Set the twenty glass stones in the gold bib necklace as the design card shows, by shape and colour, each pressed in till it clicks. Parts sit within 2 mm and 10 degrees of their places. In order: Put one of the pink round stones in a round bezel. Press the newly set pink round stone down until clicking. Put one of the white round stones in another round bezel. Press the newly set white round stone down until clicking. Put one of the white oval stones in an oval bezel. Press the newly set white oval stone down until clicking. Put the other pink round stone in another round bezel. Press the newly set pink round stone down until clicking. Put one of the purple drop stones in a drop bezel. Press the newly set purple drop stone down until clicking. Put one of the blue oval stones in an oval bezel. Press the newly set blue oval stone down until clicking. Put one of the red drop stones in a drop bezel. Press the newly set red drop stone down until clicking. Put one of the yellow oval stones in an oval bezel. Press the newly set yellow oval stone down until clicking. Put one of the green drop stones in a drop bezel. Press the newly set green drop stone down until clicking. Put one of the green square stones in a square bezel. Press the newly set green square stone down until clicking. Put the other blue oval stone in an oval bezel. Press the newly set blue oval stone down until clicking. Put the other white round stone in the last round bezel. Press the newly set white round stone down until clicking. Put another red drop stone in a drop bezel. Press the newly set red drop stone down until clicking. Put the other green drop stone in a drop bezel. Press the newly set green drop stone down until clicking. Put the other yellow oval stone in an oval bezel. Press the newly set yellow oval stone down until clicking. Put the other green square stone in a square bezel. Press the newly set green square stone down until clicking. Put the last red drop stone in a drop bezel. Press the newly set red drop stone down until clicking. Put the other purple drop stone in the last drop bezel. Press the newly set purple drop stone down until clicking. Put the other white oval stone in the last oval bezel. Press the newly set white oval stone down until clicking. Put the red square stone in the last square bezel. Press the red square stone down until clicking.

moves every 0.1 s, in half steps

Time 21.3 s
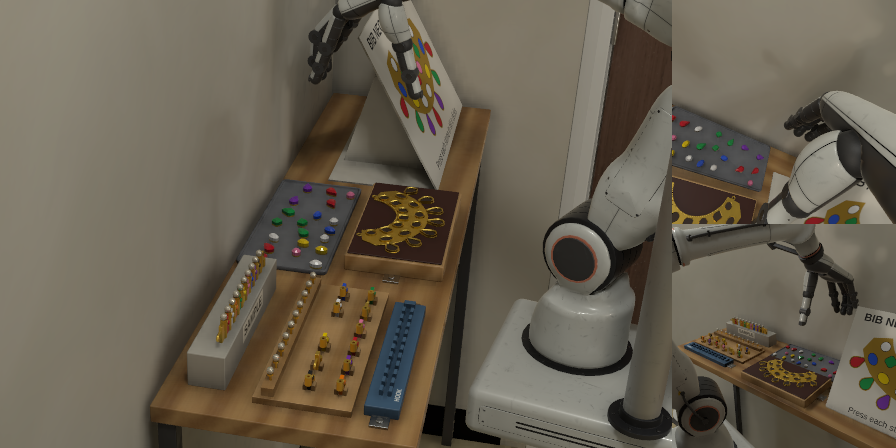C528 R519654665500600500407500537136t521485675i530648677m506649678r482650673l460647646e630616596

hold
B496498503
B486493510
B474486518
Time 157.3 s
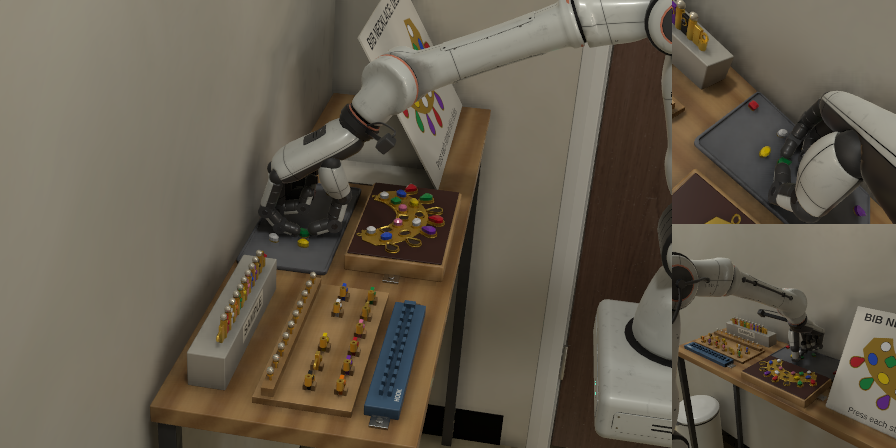C528 R496710639500600500400500502001t524549654i526581657m509562598r486557588l470557579e625612626

R517480495500498500500m500501496r500501497l500501497
R536460488500496500500
R565434478500492500500r500502498
R591420468500488500500t501503500
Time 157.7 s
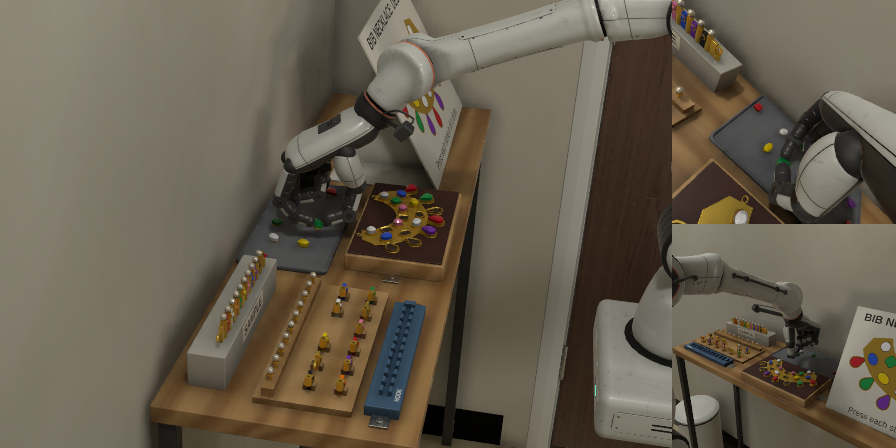C528 R504702636500600501400500498000t524550654i526580657m509563594r486558585l470558576e635610624

R606420464500486500500
R610440462499486496500i501497499
R605490462498488494500t500503499
R598536465499488496500
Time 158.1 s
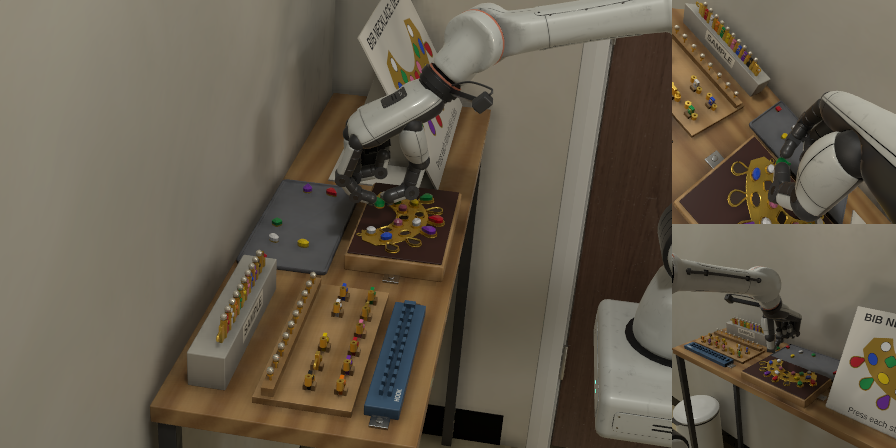C528 R527691627499600501401499489000t525550655i526580657m509563594r486559584l470558576e661611619

R574554475499490496500
R549550482499494496500
R522530491499496496500
hold
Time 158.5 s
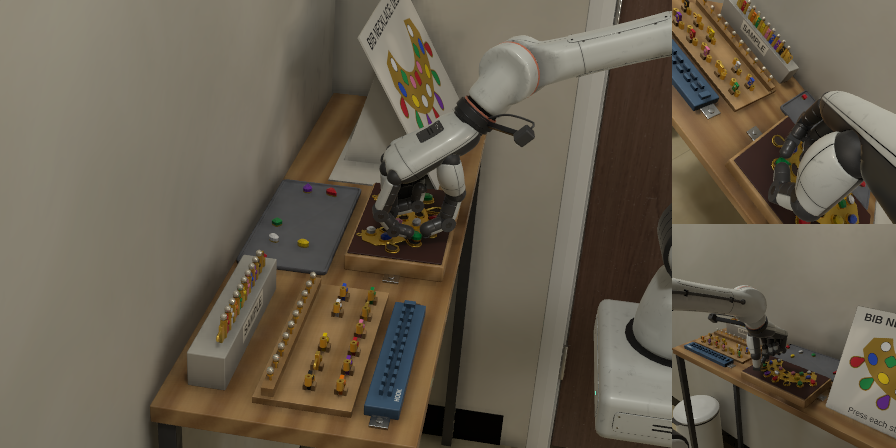C528 R539701623499600501401499483000t525550655i526580657m509563594r486559584l470558576e670613618

R501498502t500504498
Rt500503499m500500501l500500501
Rr499500501
R499502503499492498500m500500502
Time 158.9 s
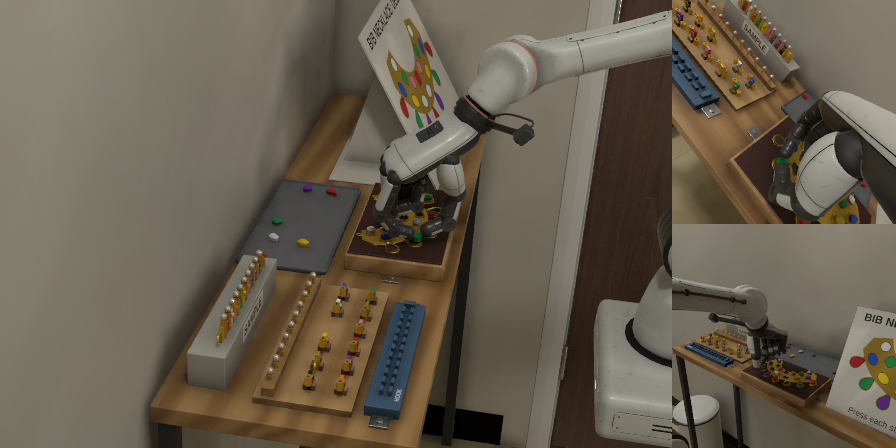C528 R539701623500600500401500483000t525550655i526580657m509563595r486559584l469558577e670613618

R497506503499486498500i500497499
R497506503
R499506503
R500504500r500500501l501499501
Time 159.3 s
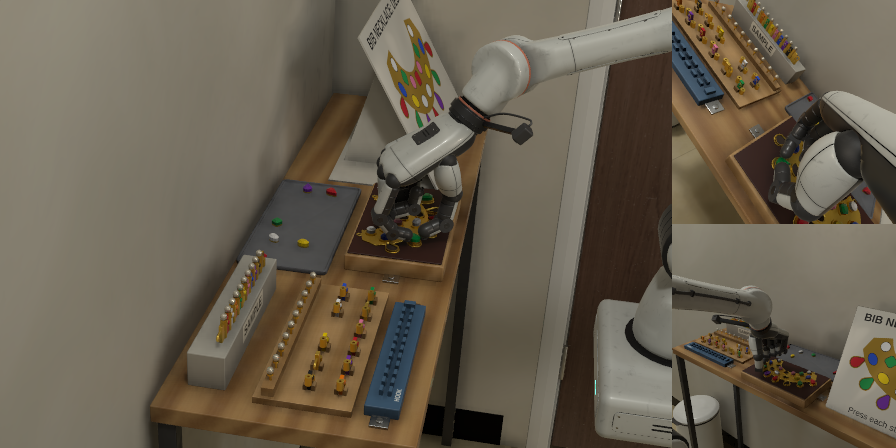C528 R538702623501600500403501477000t524550655i526580657m509563596r485559585l469558577e667612618

hold
R503502501
hold
hold
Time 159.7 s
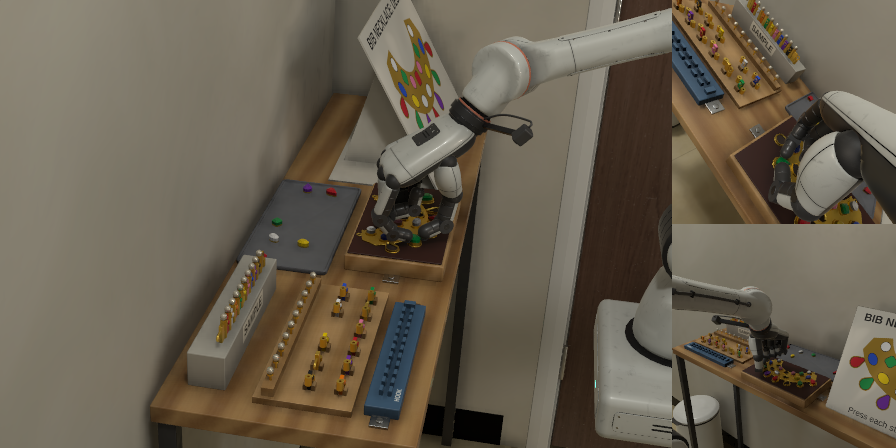C528 R538702623501600500403501477000t524551655i526580657m509563596r486559586l469557578e667612618

Rt500502499i500498499
Rt500501500i500499500
Rt500499500i500501500
Rt500498500
Rt500497500i500502500
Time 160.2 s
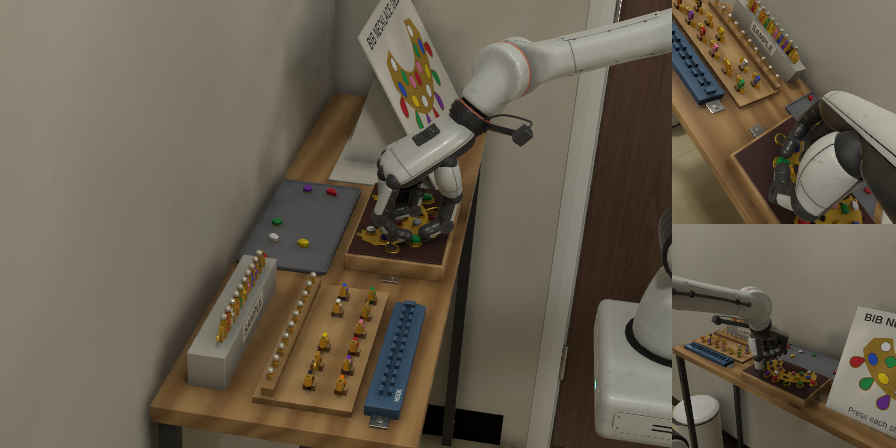C528 R538703623501600500403501477001t524550655i526581657m509563596r486559586l469557578e667612618

Rt500497500i499503500
Rt500496500i499505500
R500500500501498502500t500498500i499505500m500500501r500500501l500500501
Ri500503500m500499504r500500503l500500502
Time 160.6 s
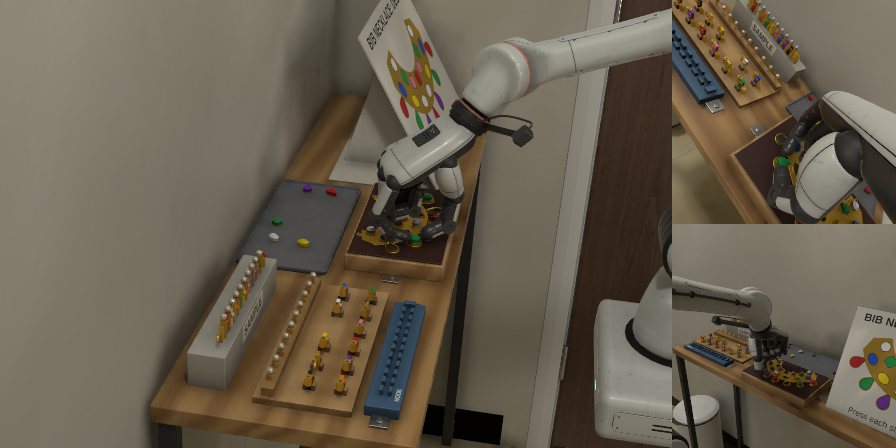C528 R538703623500600500403501476007t524546655i525586657m509563597r486559586l469557578e667612618

R500498500500500500500t500501500m500498505r500498504l500500502
Rm500498505r500498505l500500502
R501492502m500500503r500499504l501500502
R499486503499500503500m500501503r500500503l501500502
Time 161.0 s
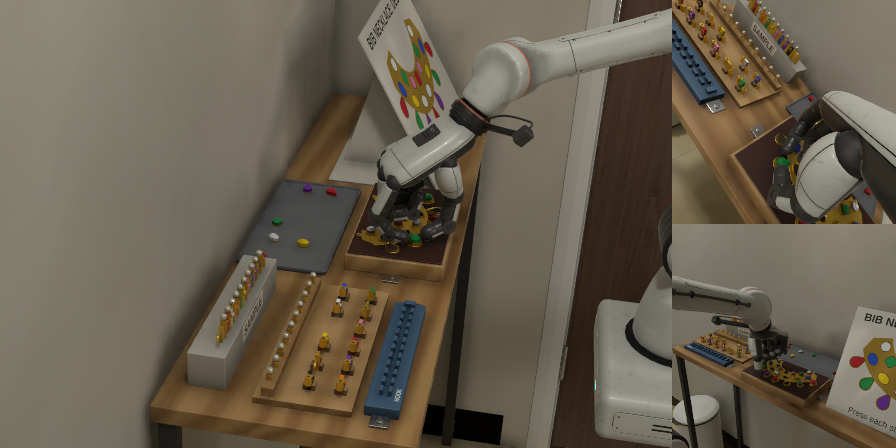C528 R538702623501600500403501476006t524547655i525587657m509561602r486557592l469557581e667612618

R493484499499500507500m500501503l501500502
R488490496496500512500i500499499r500500501l500500502
R486496497495500515500r500500501l500499502
R487502499495500515500
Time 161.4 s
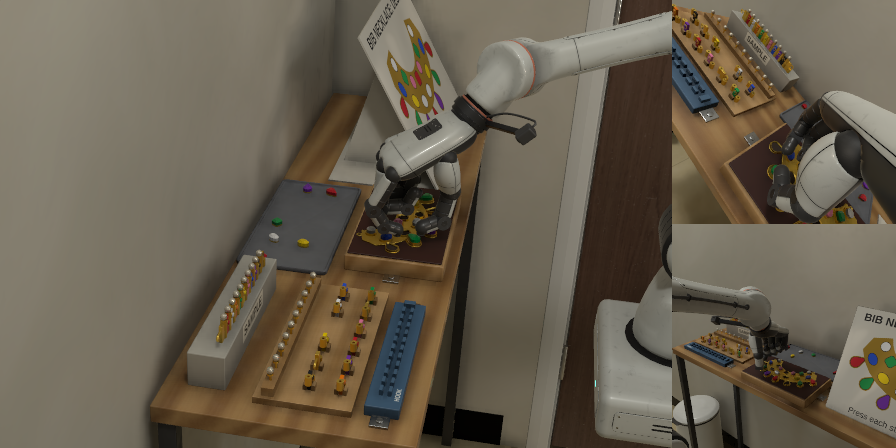C528 R536700623492600498403492476006t524547655i525587657m509561605r486557593l469556584e669612617

R491508499l501499501
R498514501
R500516500
R502520499
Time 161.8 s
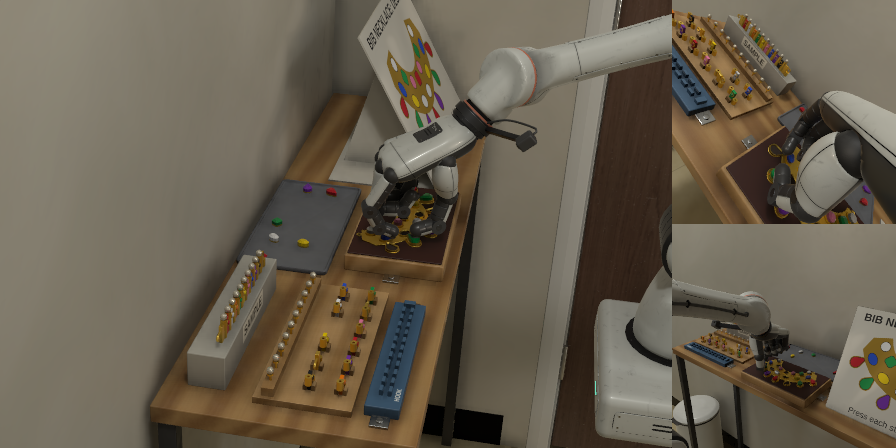C528 R534701623489599497403488477004t524548653i525587656m509561605r486557594l470555584e669612617

R502524499t500498502
R500524500
R500522500500500500500t501496504
R500522500t501496505
Rt501495506
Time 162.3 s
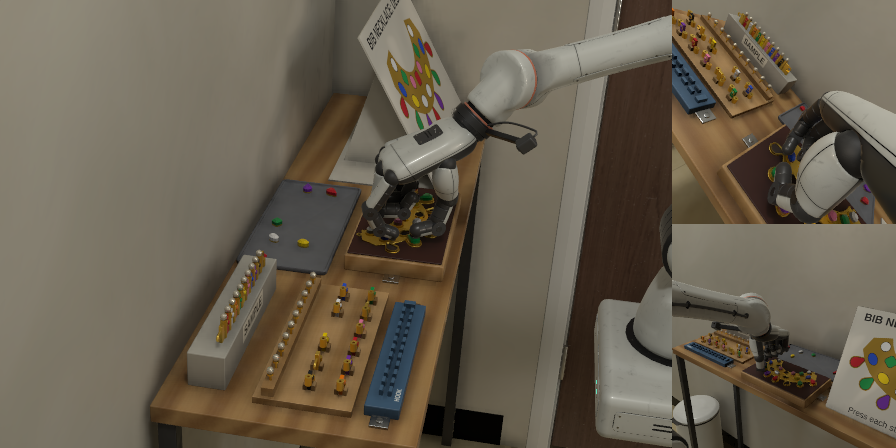C528 R534702623489599497403488477003t525549651i525587656m509561605r486557594l470555584e669612617

Rt500495506
R499520498t500494507
R499508498t500493507
R499494498499500498500t500493508
R493490499502506488500t500493506
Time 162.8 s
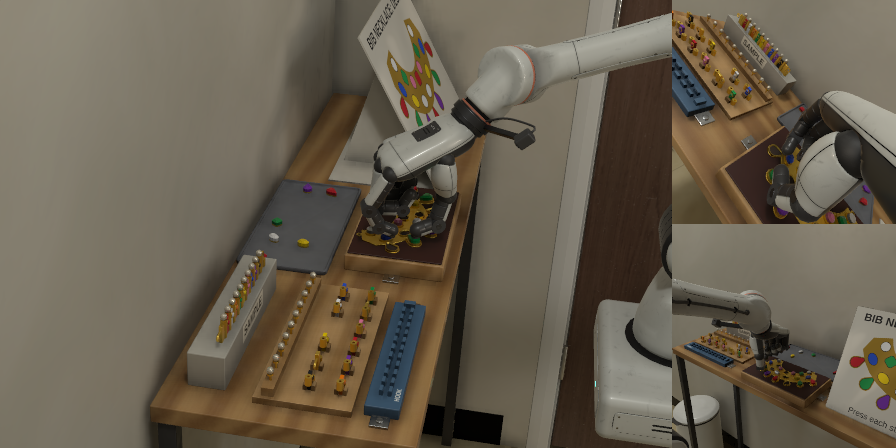C528 R534700623491600497403491477007t525546657i525587656m509561605r486557594l470555584e669612617

R484488502504514479500t500494504
R468486506501530482500
R457484511498542494500t500502497
R455488512496546501500t500504496
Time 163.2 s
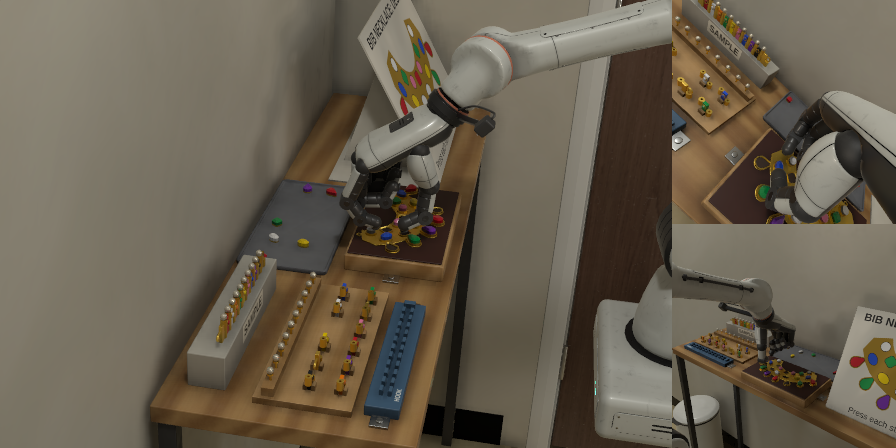C528 R527698624501600497400501502010t525543658i525587656m509561605r486557594l470555584e661611620

R455494512497548503500t500505496
R456498509499548503500
R456500509499548503500
R458500508499550503500
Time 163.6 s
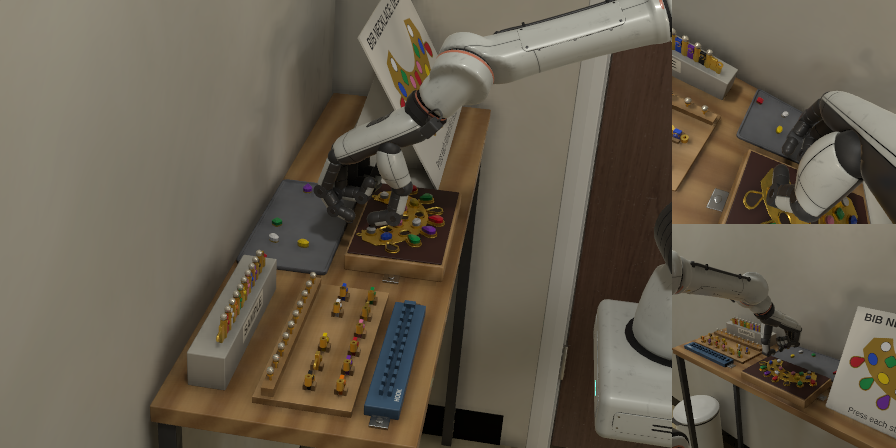C528 R517698626499600494408501539006t525547655i525587656m509561605r486557594l470555584e652610621

R457498511498554505500
R457498511498558505500
R456498509498568505500
R456500509500576504500
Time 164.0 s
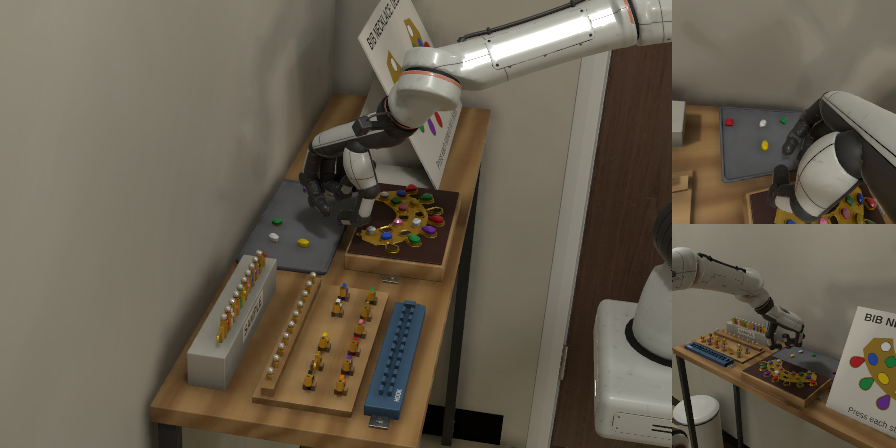C528 R508698629493600493437501577006t525547655i525587656m509561605r486557594l470555584e639610621

R460504507500582506500
R464512506500586506500
R472524505500582506500
R480534504500574506500
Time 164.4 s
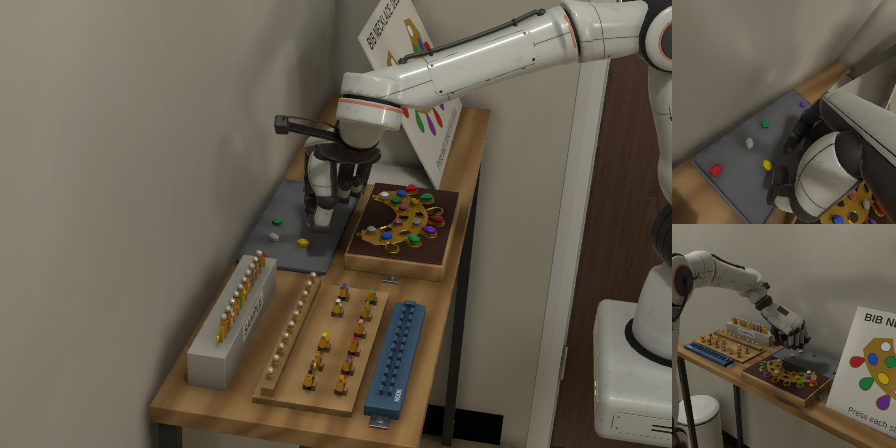C528 R500701630485599499495500600006t525547655i525587656m509561605r486557594l470555584e618614616

R486538502501560504500
R489534500501546502500
R494528502501530502500
R499516503501516502500
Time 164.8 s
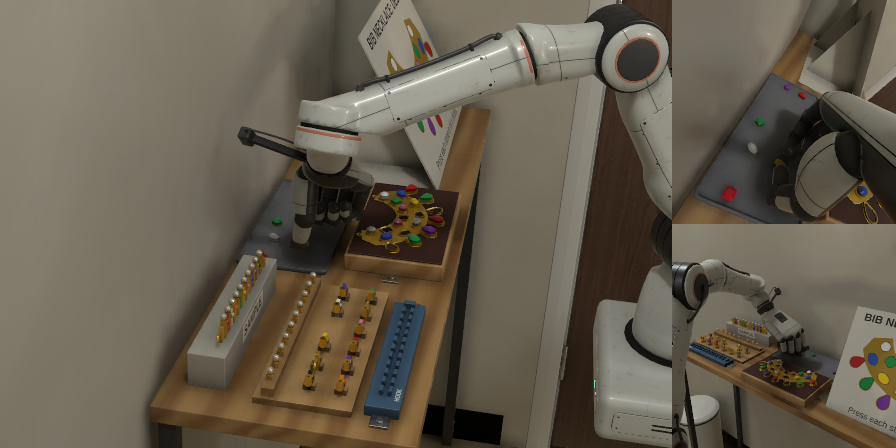C528 R497708630483598505526500597006t525547655i525587656m509561605r486557594l470555584e604621613

R503508501
hold
hold
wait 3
R503496501
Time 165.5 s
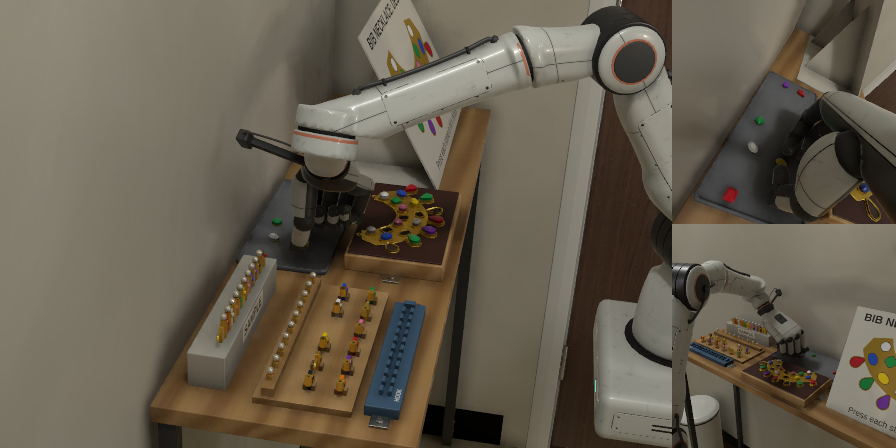C528 R497709630483598505527500596006t525547655i525587656m509561605r486557594l470555584e602622613

hold
hold
hold
R503506501500512500500t499503499i500496500
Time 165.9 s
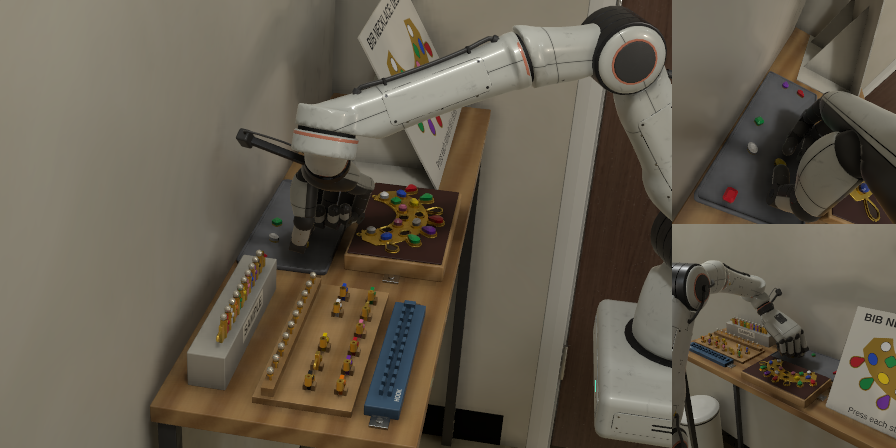C528 R497709630483598505528500596006t525547655i525587656m509561605r486557594l470555584e603622613

R501512502500522500500i500495500
R501510502500516500500t500503500
Rt501503500i501495500
Ri501495500
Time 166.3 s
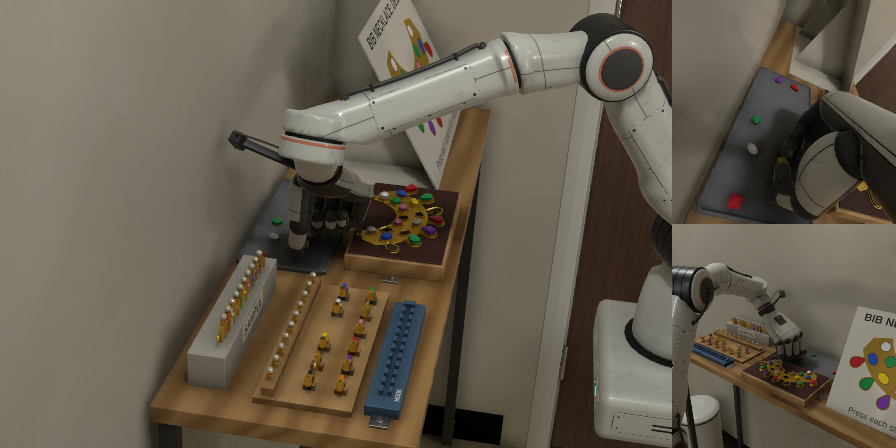C528 R497711630484598507537500593000t524551655i526581657m509561605r486557594l470555584e599624612

Rt500503500i501495500
Rt500499500i500499500
Rt500502499i500498498m500500498r500501498l500500498
Rt500502498m500500495r500500496l501500496
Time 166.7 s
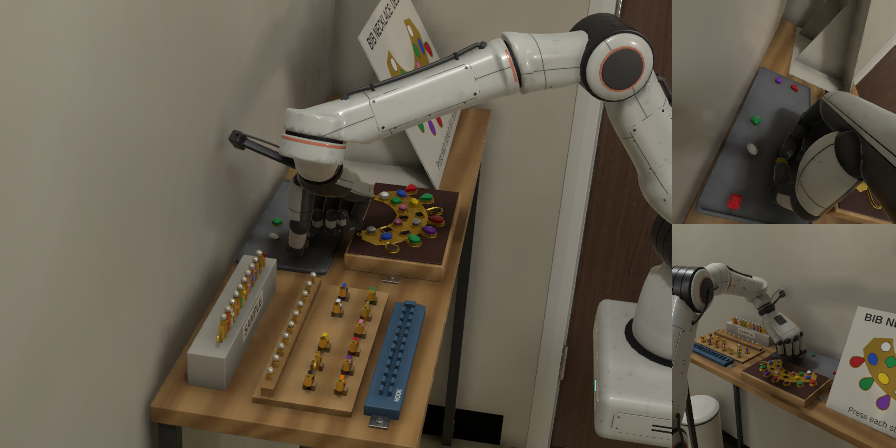C528 R497711631484598507537500593000t524551655i526579656m509561604r486557593l470555583e599624612

Rt500504498i500497498r500500496
R504496500500498500500t500503499m500500495r500500496l501501496
R516482502500488500500m500500495r500500496l501501497
R531464503500474500500r500500496l500501497
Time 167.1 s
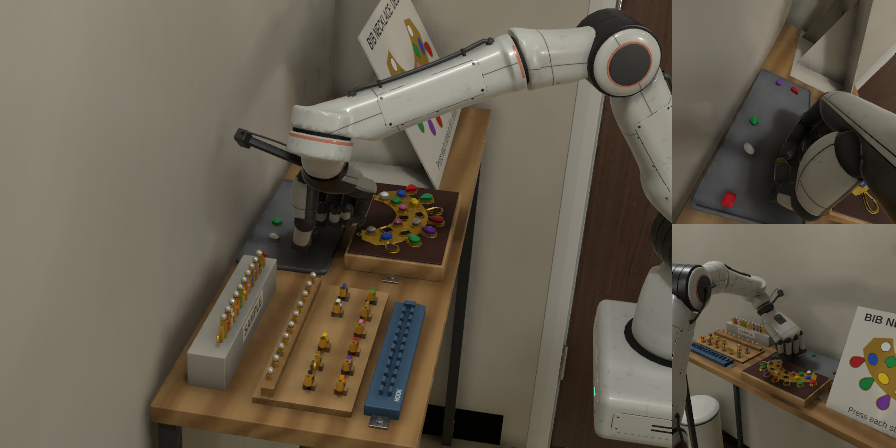C528 R499708631484599506531499595000t524551654i526579656m509562597r486557588l470556579e601623613

R547448505498460501500m500501497r500501497l500501498
R560440504500452500500l500501498
R566438504500448500500r500502498
R566446504499446498500m500500499
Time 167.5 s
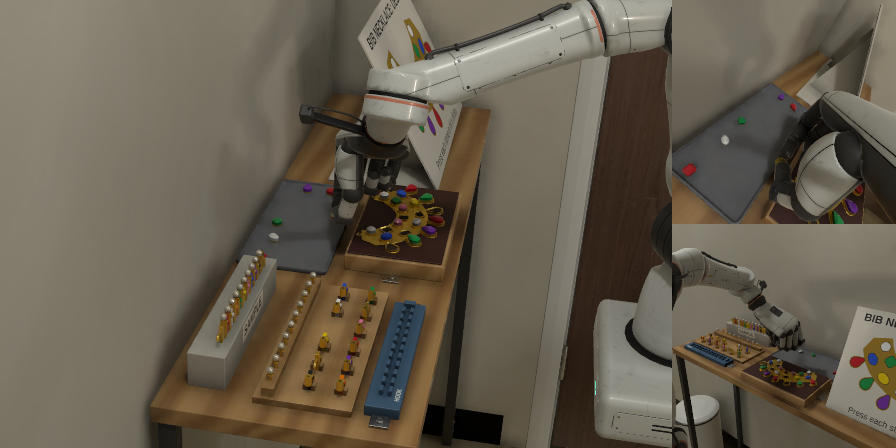C528 R512696631483598499493500600000t524551654i526579656m509563595r486558585l470558576e626612617

R567454505499444498500
R569462505500442500500
R574496502500438500500
R581532504499432498500
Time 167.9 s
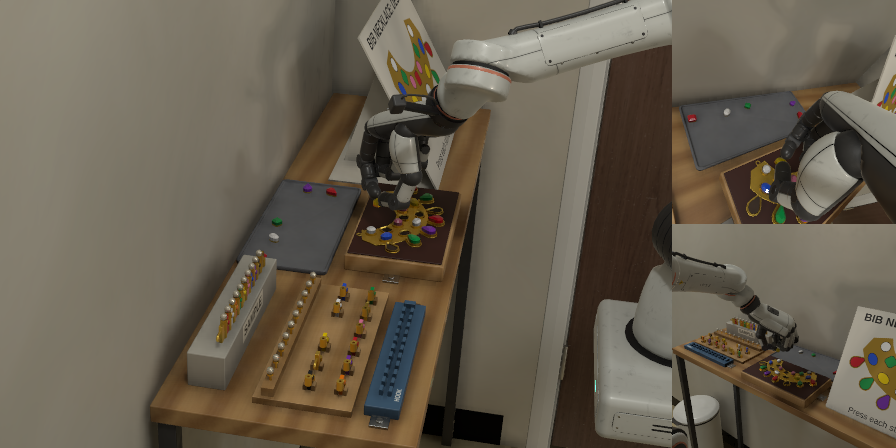C528 R528693631486599492448500585000t524552654i526579656m509562594r486559584l470558576e656610623

R566550504497444499500
R546548503498462501500
R522530502498482501500
R507510501500494500500
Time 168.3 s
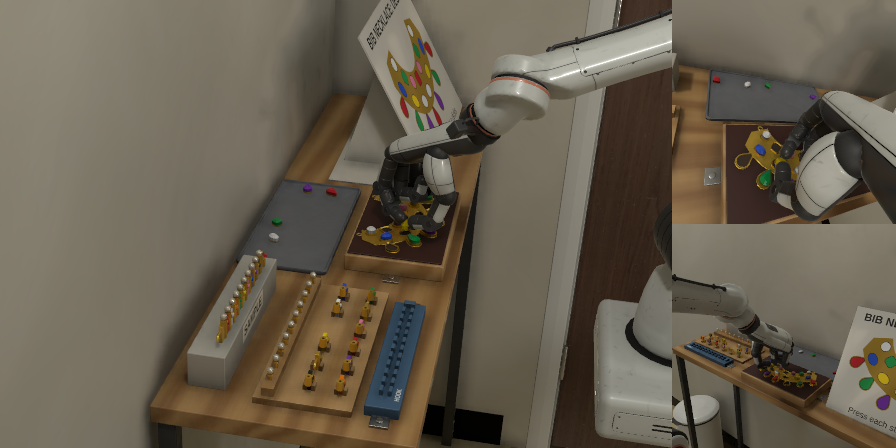C528 R536701631488599488428500569000t524552654i526579656m509562594r486559584l470558576e671613622

R501500502500500500500
Ri500498500
Rt501502499m500500501l500500501
Rr499500501
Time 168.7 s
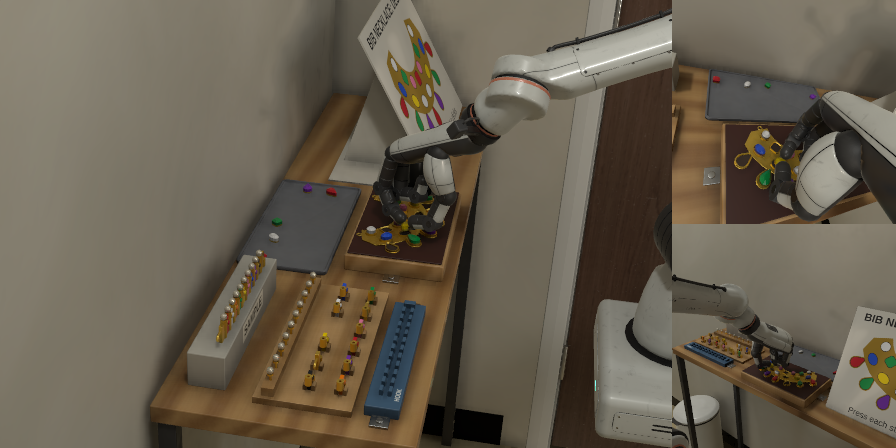C528 R536701631488599488428500569000t524552654i526579657m509562595r486559584l469558577e671613622

R500500500t501503499m500500502
R499500498
hold
hold
R501500502
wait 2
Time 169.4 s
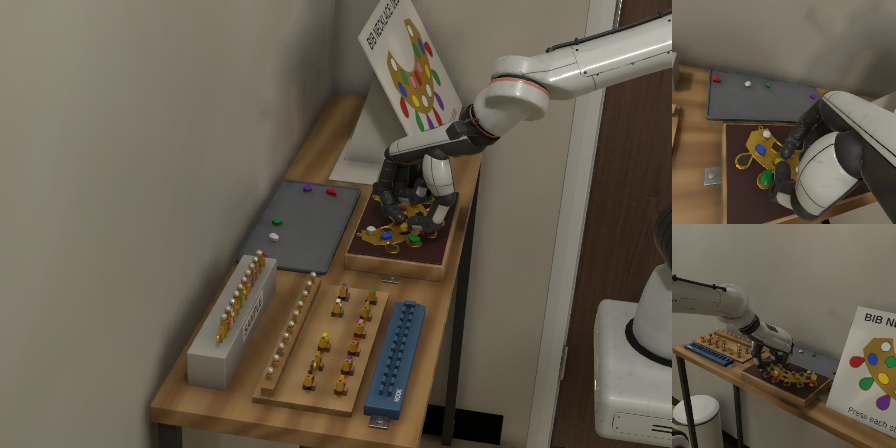C528 R536701631488599488428500569000t525552654i526579657m510562596r486559585l469558577e671613622

R499502503
R498506505
R499506503
R500504500
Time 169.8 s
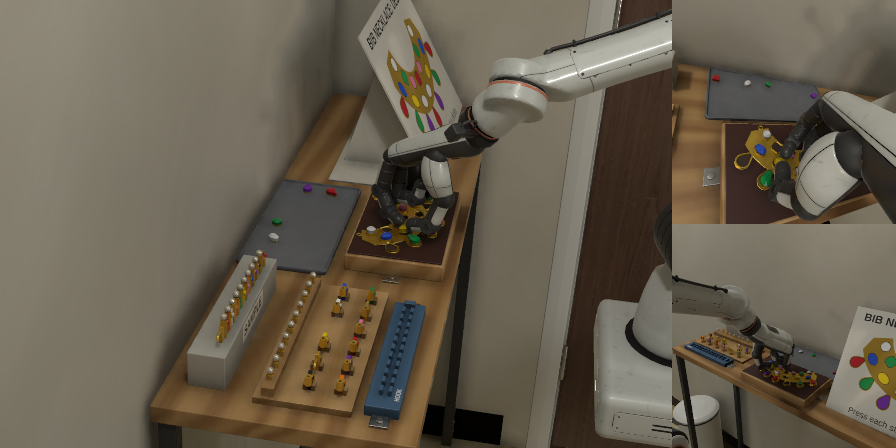C528 R536702631488599488428500569000t525552655i526579657m510562596r486559585l469558577e670613622

R502502499
R501502502t500502499i501497499l501499501
hold
hold
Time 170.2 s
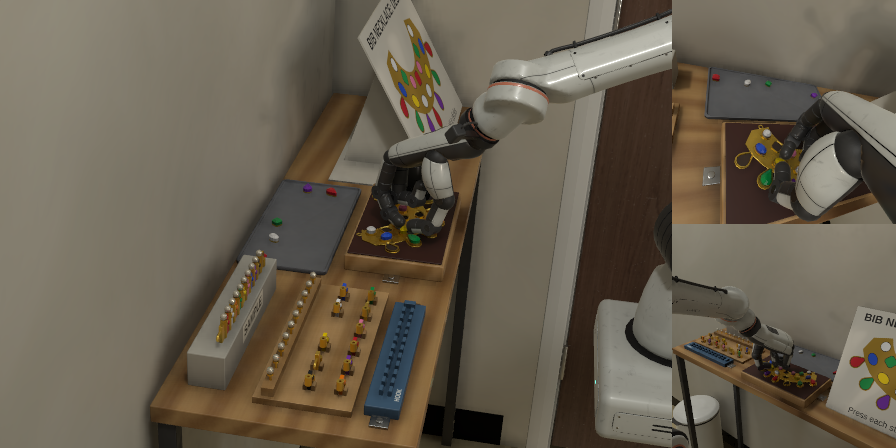C528 R536703631488599488428500569000t525551655i527578657m510562596r486559586l469557578e670613622

R500500500i500498499
Rt500501500i500499500
Rt500499500i500501500
hold
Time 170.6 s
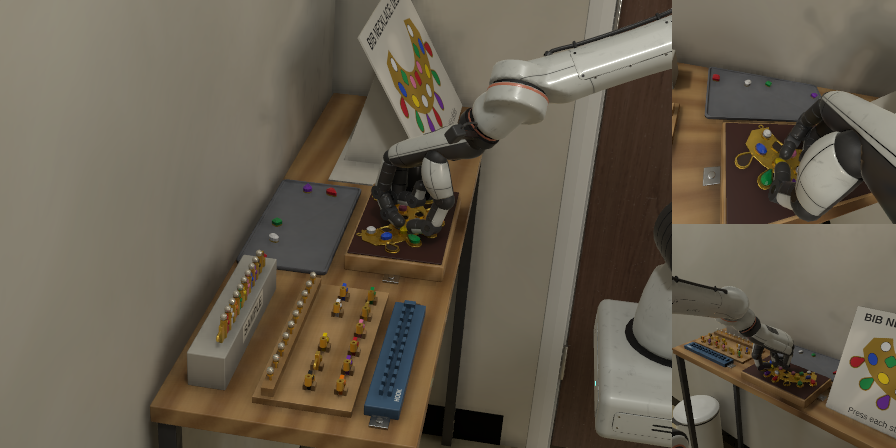C528 R536703631488599488428500569000t525551655i526578657m510562596r486559586l469557578e670613622

Rt500498500i500503500
Rt500495500i499507500m500500502r500499502l500500502
Ri499507500m500499505r500500503
Rt500498500m499499507r500501504l501498504
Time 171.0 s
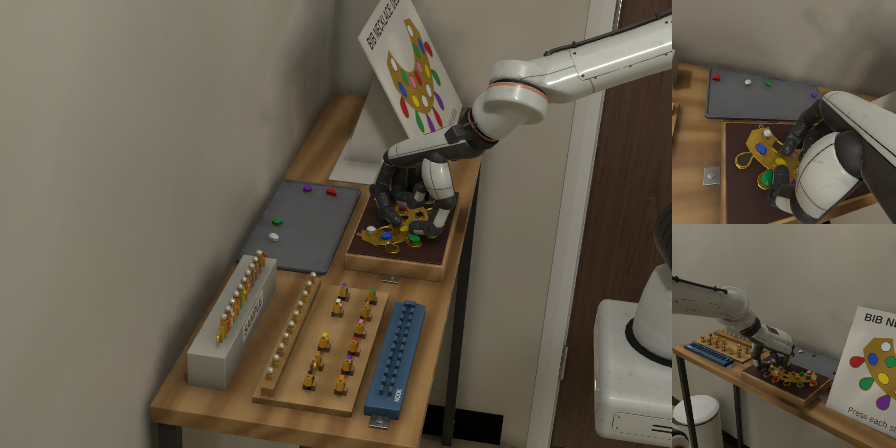C528 R536703631488599488428500569005t524546655i526585657m509562600r486558588l469557580e670613622

Ri499502500m499500506r500500503l501499504
Rr500500503
Ri499501500m500501502r500500503l500500502
R501494502i499501500r500499502l500500502
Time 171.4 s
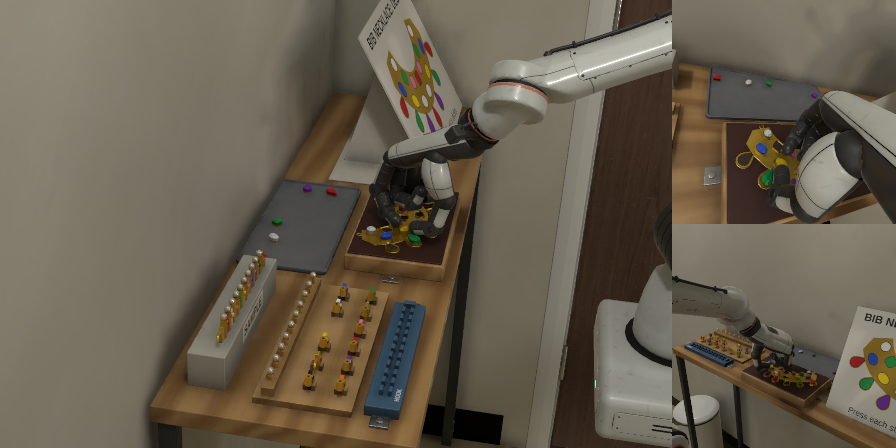C528 R536703631488599488428500569006t524547655i525586657m509562604r486558592l469555584e670613622

R501486502r500499502
R495484504510502498500i499501500m500500501
R490488506520502496500i500500499l501500500
R485494506526502496500i500499500
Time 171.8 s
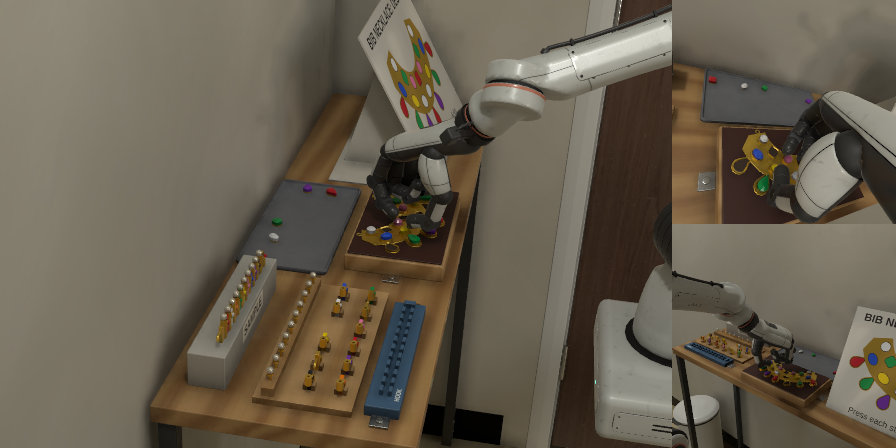C528 R534700633490599498429494570006t524547655i525587656m509562605r486557593l470555585e668612623

R485500506526500496500
R491506504518500497500
R496514501
R500516500
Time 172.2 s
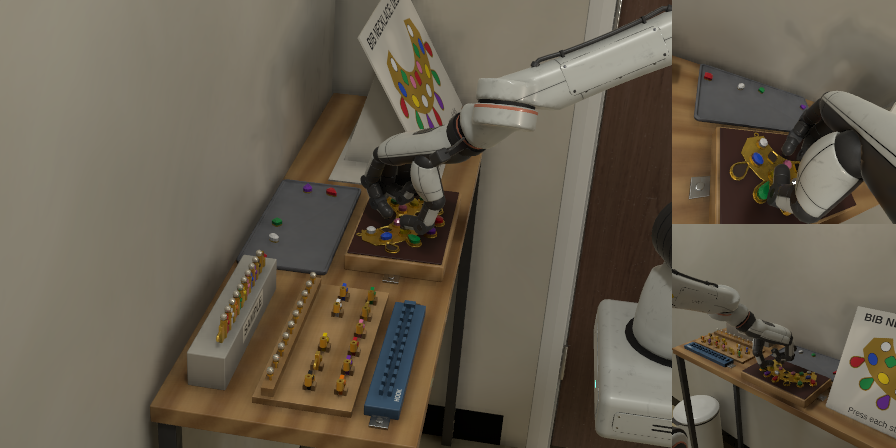C528 R533701634492599508429488569005t524548654i525587657m509562605r486557593l470555585e663611624

R503518501
R503522501
R501524502t500498503
Rt501497504
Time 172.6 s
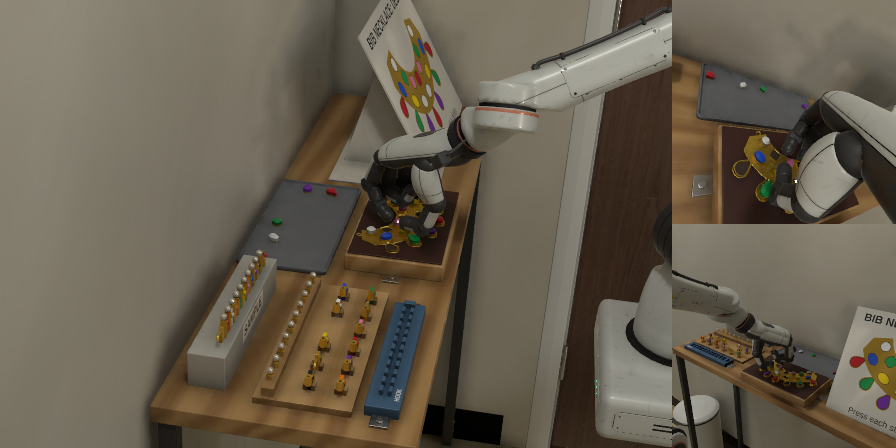C528 R533702633491599508429488569003t523550651i525587657m509562605r486557593l470555585e663611624

R501520504t501496505
Rt501495506
Rt501494506
Rt501493507
R501510504t502493507
R500496504t502492507
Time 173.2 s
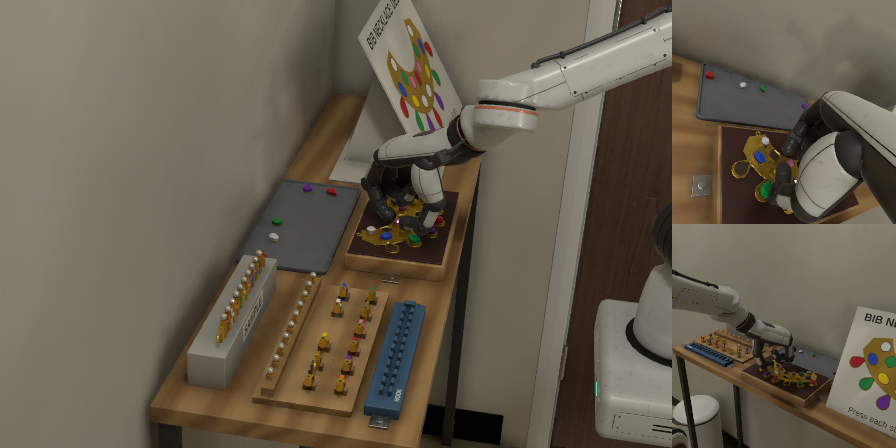C528 R533701633492599508429489569004t524549653i525587657m509562605r486557593l470555585e663611624

R488490507493506494500t501492506
R472488511482512488500
R444486521483520494500t500498501
R417484529487532505500t499503497
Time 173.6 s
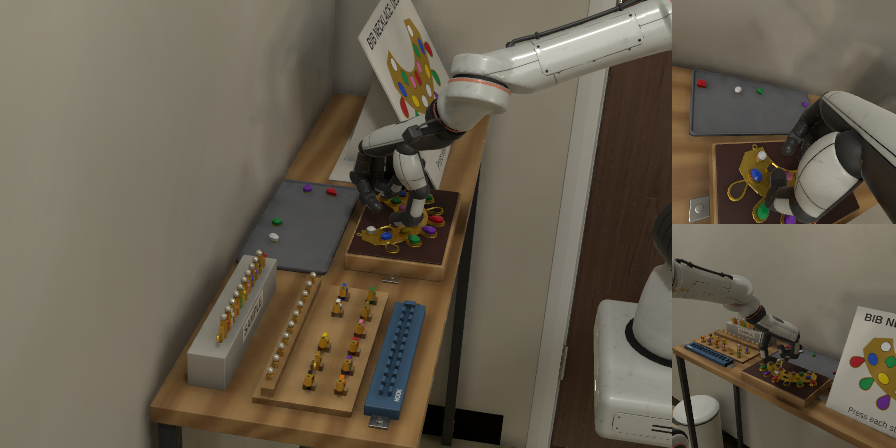C528 R526699636497600498435499576011t525542659i525587657m509562605r486557593l470555585e653610622

R403494532490540513500t499505496
R397502533491542516500
R394516532492542518500
R392528532495544519500t500501499
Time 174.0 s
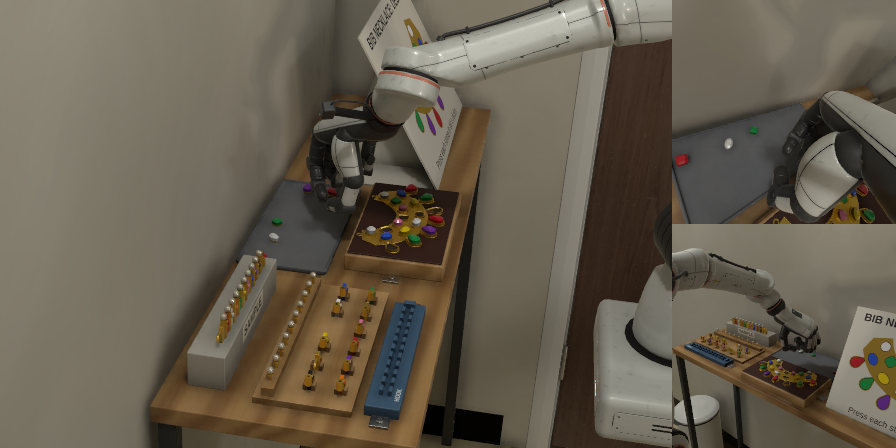C528 R503699643486599493462501592007t524546655i525587657m509562605r486557593l470555585e629611621

R412536527499536518500
R431538521500528515500
R458530513500518511500
R483520505
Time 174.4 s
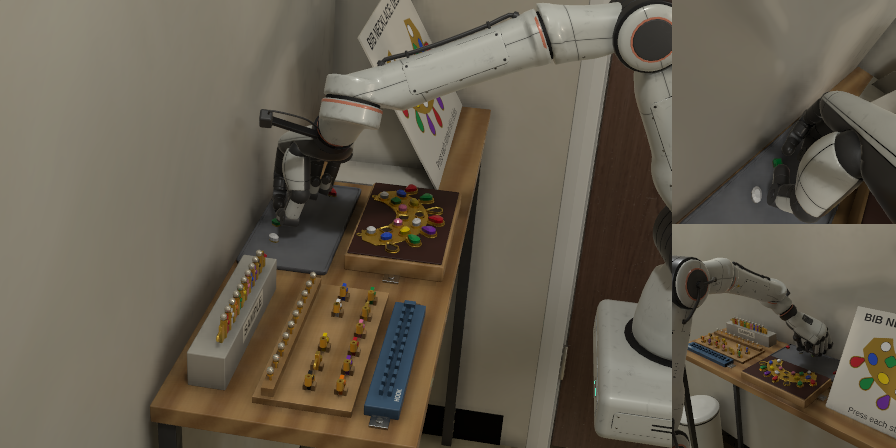C528 R486708648477597495483501599006t524547655i525587657m509562605r486557593l470555585e611617621

R498508501
hold
R503498501501500502500
R503498501
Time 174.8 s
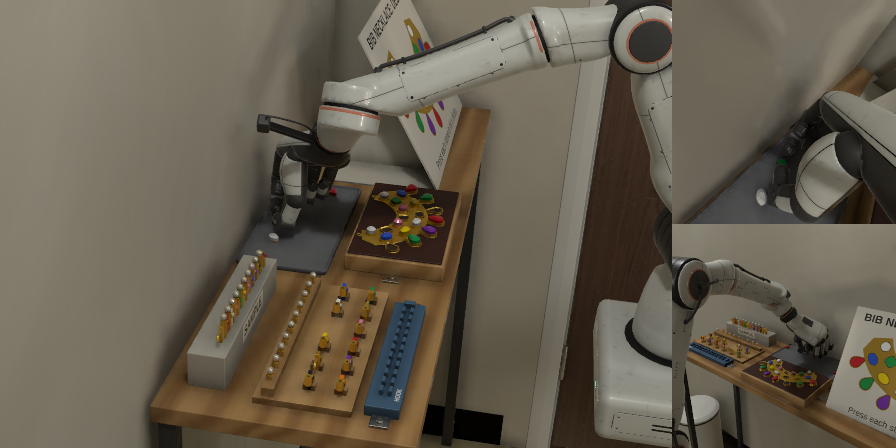C528 R486709648475597496484500599006t524547655i525587657m509562605r486557593l470555585e611617621

hold
R503500501
R501502502
R501506502
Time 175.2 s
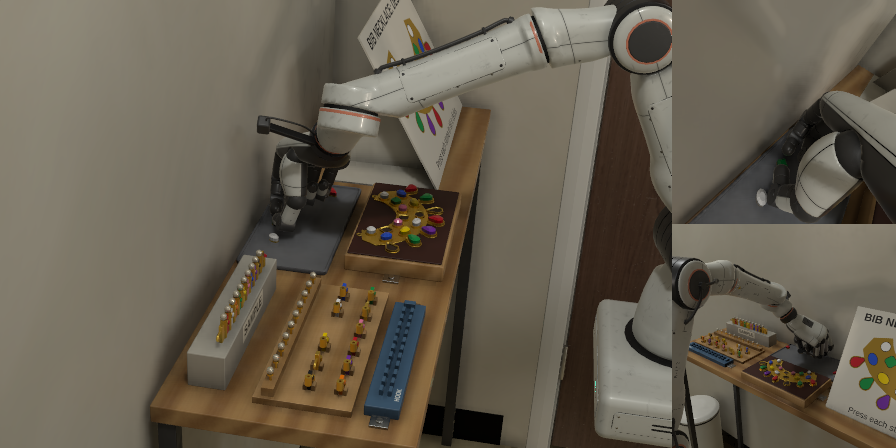C528 R486710648475597496484500599006t524547655i525587657m509562605r486557593l470555585e611617621

R501506502
R503504501
hold
hold
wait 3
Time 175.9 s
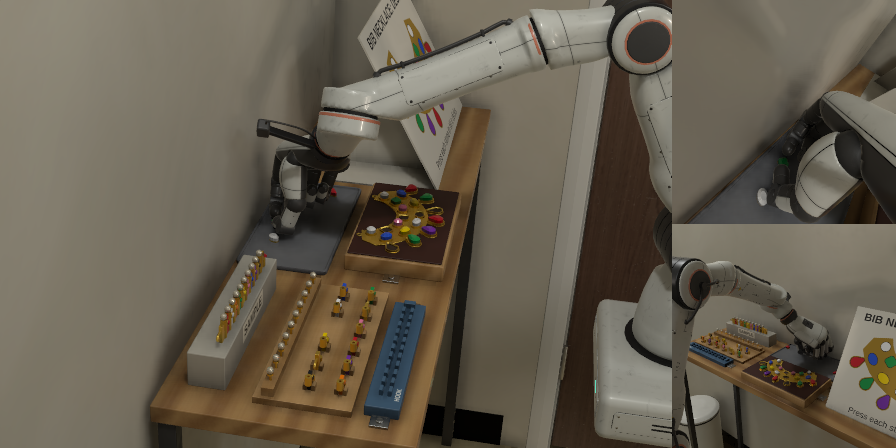C528 R486711648475597496484500599006t524547655i525587657m509562605r486557593l470555585e610617621

hold
R503496501
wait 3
Rt500504500i501495500
Ri501494500
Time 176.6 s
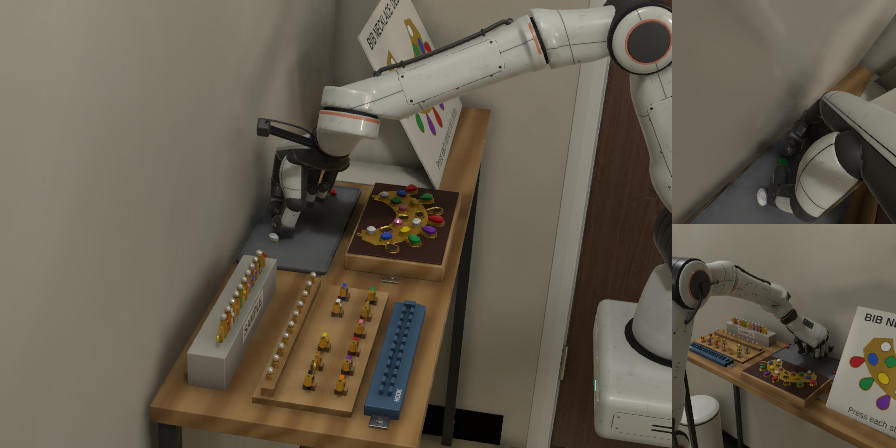C528 R486710648475597496484500599005t524547655i525586657m509562605r486557593l470555585e610617621

Rt500504500
Rt500503500i500494500
Rt500500499i500498498
Rt500501498i500497497m500500496r500500496l500501497
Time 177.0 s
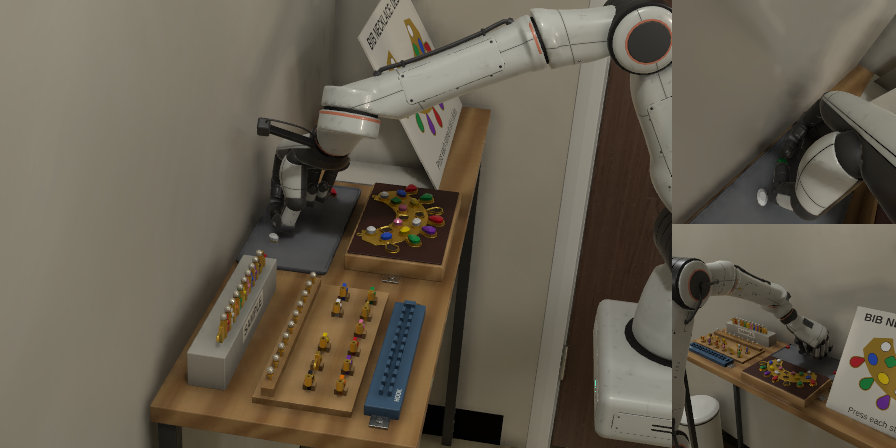C528 R486710648475597496484500599001t524550655i525581658m509562605r486557593l470555585e610617621

Rm500499495l501500496
Rt500504499i500497499r500500496l501501496
Rt500504499i500497500m500500495r500500496l501501496
Rr500501497
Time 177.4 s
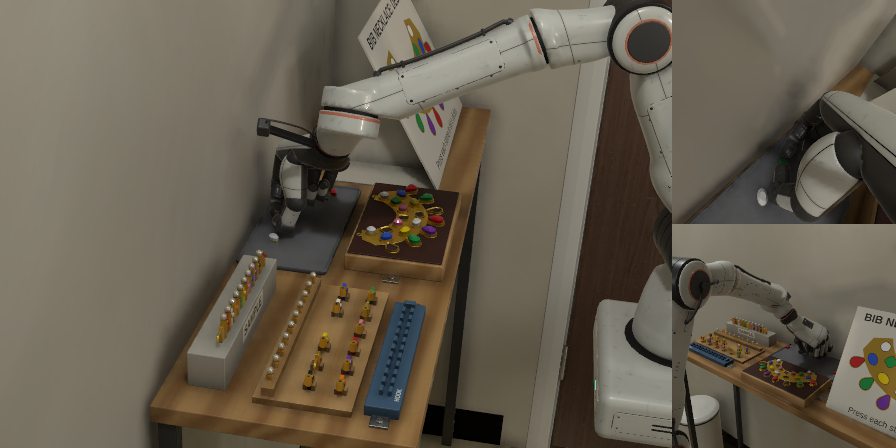C528 R486710648475597496484500599000t524549654i526581657m509561600r486557588l470556580e610617621

Rt500503499m500501497r500501497l500501498
R504498499
R504494500
R509492501500496500500
